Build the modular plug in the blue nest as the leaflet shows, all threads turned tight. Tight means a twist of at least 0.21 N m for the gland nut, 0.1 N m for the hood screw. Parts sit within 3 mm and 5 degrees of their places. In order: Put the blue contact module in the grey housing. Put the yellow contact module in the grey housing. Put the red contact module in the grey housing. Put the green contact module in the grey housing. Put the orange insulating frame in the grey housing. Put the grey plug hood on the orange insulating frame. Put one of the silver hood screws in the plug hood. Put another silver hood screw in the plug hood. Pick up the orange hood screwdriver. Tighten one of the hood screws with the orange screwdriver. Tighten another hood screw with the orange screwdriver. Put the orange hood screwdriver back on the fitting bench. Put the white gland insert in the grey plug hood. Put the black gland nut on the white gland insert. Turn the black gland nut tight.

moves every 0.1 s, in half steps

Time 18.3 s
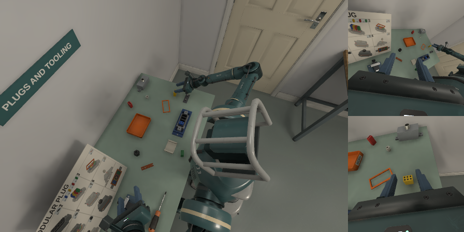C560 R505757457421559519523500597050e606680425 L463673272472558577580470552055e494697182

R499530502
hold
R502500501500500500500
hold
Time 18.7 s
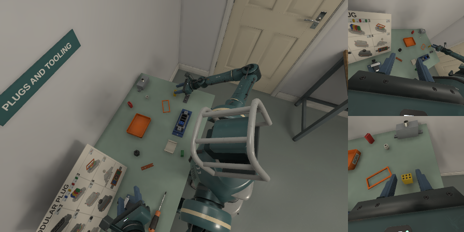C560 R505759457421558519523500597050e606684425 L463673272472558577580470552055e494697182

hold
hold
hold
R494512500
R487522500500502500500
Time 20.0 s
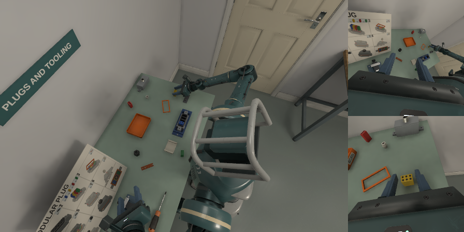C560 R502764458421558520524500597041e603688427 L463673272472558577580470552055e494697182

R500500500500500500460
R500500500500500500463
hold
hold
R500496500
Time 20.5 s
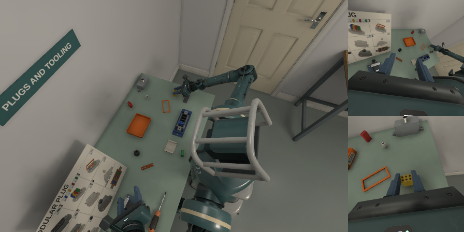C560 R502764458421558520524500597029e603688427 L463673272472558577580470552055e494697182

R501478492500496500500
R504462482500490500500
R505468466500478500500
R506478451499468502500
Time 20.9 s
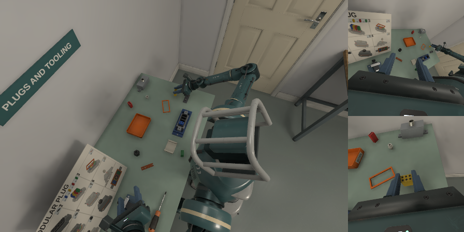C560 R503759454420559513516500599029e605684426 L463673272472558577580470552055e494697182

R508484444499464502500
R509486442500464500500
R509488442500462500500
R508486444500462500500
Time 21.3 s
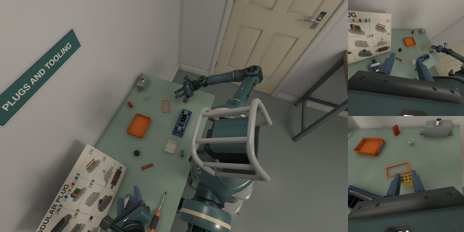C560 R505755441419558491489500599029e609686423 L463673272472558577580470552055e494697182

R510486444500464500500
R511486442500464500500
R511486442500464500500
R512486445500464500500
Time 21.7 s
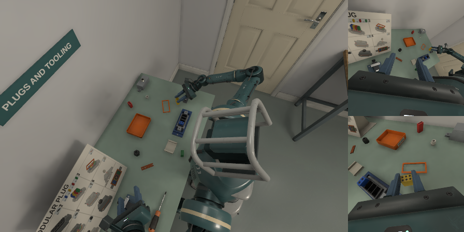C560 R507752429424558470463499593029e610685423 L463673272472558577580470552055e494697182

R512488445500462500500
R512486445500462500500
R512486445500464500500
R514486444500464500500
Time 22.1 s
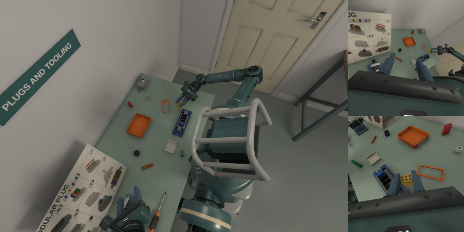C560 R509750417435559451439499579029e609685423 L463673272472558577580470552055e494697182

R514488444500464500500
R514486446498464499500
R514486446498464499500
R515486448500462500500
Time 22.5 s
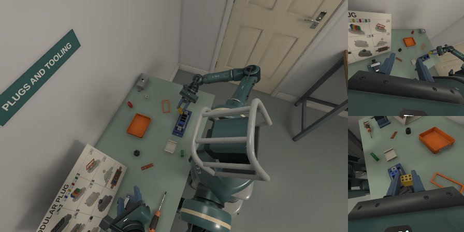C560 R512747405451558435420499560029e607686425 L463673272472558577580470552055e494697182

R515488448500462500500
R514490450500466500500
R510504463500476500500
R507518479500486500500
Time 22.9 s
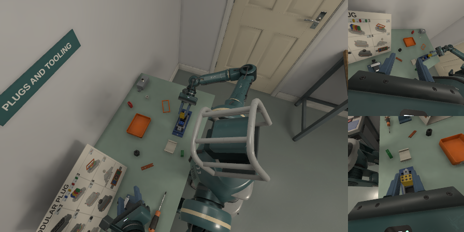C560 R515745395468559426408499539029e602687428 L463673272472558577580470552055e494697182

R503516491
R501506498500498500500
hold
hold
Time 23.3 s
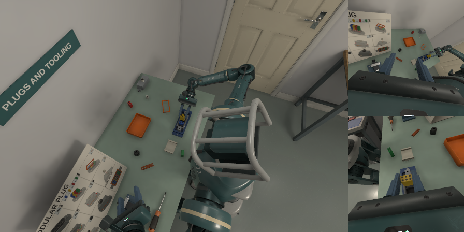C560 R515748393470559425407499536029e601688428 L463673272472558577580470552055e494697182

R498506499
R498514499501500498500
R498520499
R500520500
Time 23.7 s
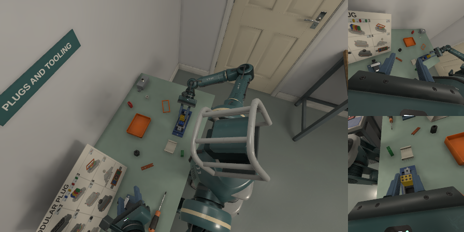C560 R515750393471559425407500536029e600688429 L463673272472558577580470552055e494697182

R502520501
R500518500
R500516500
R500512500
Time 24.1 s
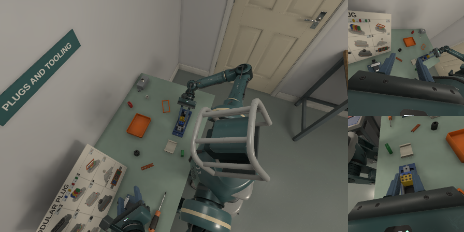C560 R515754393471559425407500536029e598689430 L463673272472558577580470552055e494697182

R500506500
hold
hold
R500512500
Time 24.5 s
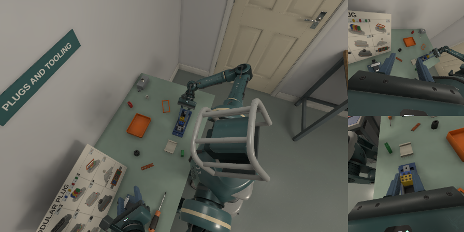C560 R515755393471559425407500536029e598689430 L463673272472558577580470552055e494697182

R500522500
R500526500
R500522500500498500500
R500514500
